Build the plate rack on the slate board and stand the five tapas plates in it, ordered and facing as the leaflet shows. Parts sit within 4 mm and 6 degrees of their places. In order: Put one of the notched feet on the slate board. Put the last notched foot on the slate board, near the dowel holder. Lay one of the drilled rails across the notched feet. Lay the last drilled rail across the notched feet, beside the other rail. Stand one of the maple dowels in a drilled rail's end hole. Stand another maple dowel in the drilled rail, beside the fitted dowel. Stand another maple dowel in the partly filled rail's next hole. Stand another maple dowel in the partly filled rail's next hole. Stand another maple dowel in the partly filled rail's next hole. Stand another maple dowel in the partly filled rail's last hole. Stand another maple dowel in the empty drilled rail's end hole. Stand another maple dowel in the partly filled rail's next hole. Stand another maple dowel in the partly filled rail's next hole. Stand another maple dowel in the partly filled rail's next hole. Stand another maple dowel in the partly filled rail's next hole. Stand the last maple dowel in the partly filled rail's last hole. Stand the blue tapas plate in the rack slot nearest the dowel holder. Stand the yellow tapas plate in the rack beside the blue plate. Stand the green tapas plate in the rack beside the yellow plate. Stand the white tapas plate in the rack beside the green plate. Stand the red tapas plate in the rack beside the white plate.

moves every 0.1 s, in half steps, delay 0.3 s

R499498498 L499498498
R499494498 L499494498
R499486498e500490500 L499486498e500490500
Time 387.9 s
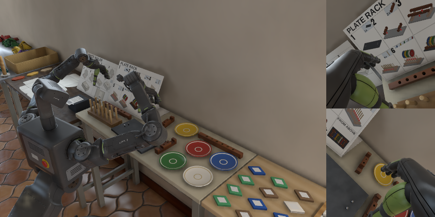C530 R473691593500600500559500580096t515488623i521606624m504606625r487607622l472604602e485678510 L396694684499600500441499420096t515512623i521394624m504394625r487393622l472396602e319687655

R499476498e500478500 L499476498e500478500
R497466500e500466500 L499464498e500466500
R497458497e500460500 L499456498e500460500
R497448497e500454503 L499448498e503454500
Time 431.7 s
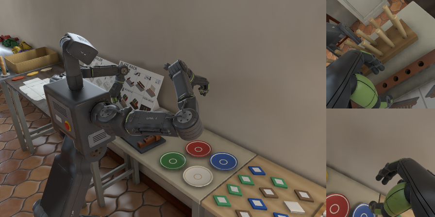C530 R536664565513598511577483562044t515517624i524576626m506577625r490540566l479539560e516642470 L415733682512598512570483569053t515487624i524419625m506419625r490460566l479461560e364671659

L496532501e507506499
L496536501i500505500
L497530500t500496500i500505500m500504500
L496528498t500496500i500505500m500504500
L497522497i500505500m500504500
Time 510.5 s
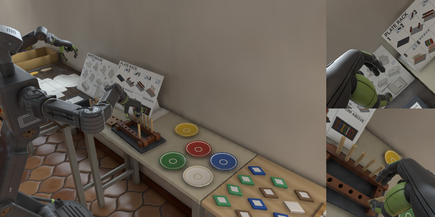C530 R453708596500600500577500564037t515521624i523572625m507573625r490540565l479539559e426655504 L347664709515598509414517452044t515483624i524424626m506424625r490460566l478461559e248650693

R426494571
R428498573
R426500574
R426504574e502494612
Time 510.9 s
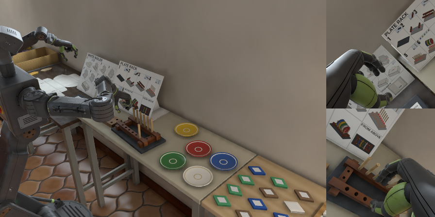C530 R437705613500600500577500564037t515521624i523572625m507573625r490540566l479539560e433652521 L346664709515598508414517452044t515483624i524424626m506424625r490460566l478461559e248651693

R428508573
R428510570
R428514570
R429516571
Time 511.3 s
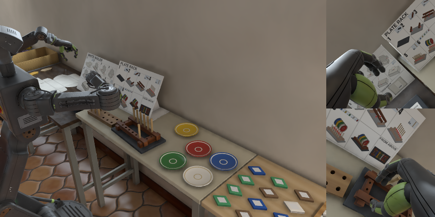C530 R421706630500600500577500564037t515521624i523572625m507573625r490540566l479539560e436651544 L346664709515598508414517452044t515483624i524424626m506424625r490460566l478461559e248651693

R429520571
R429524569
R434524565
R448520550502500499500
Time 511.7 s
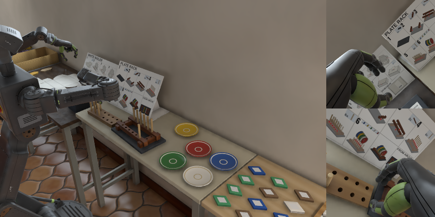C530 R406709646499600500577500564037t515521624i523572625m507573625r490540566l479539560e431653567 L346664709515598508414517452044t515483624i524424626m506424625r490460566l478461559e248651693

R466512534
R481504515
R494500502
hold
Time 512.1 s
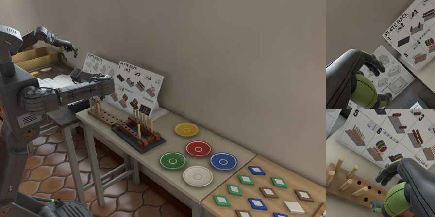C530 R392715661500600499577500564037t515521624i523572625m507573625r490540566l479539560e422656585 L346664709515598508414517452044t515483624i524424626m506424625r490460566l478461559e248651693

hold
R502514496t500504500i500496500m500495500
R502530496498500501500
R502534496t500504500i500496500m500495500
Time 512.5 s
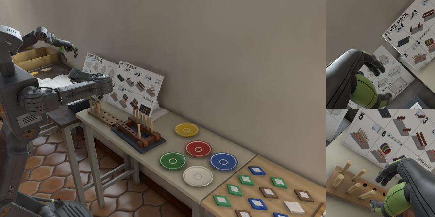C530 R390715663500600500577500564037t515521624i523572625m507573625r490540566l479539560e420657588 L346664709515598508414517452044t515483624i524424626m506424625r490460566l478461559e248651693

R500528497t500503500i500496500m500495500
R500524497t500503500i500496500m500495500
R502522496t500503500i500496500m500495500
R500512497t500503500i500495500m500495500
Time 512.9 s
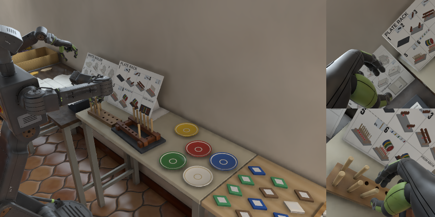C530 R390721663500600499577501564029t515524624i523568625m507568625r490540566l479539560e420660588 L346664709515598508414517452044t515483624i524424626m506424625r490460566l478461559e248651693

Rt500503500i500496500m500495500
Rt500504500i500495500m500495500
Rt500499500i500495500m500495500
Ri500495500m500495500
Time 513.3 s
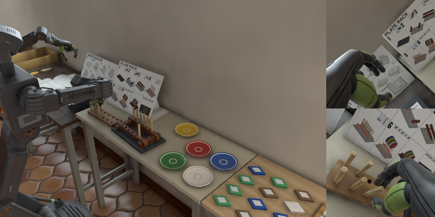C530 R390726663500600499577501564020t515528624i523563625m507562625r490540566l479539560e420662588 L346664709515598508414517452044t515483624i524424626m506424625r490460566l478461559e248651693

Rt500497500i500495500m500494500
Ri500495500m500495500
Ri500495500
Rt500505500i500498499m499498499
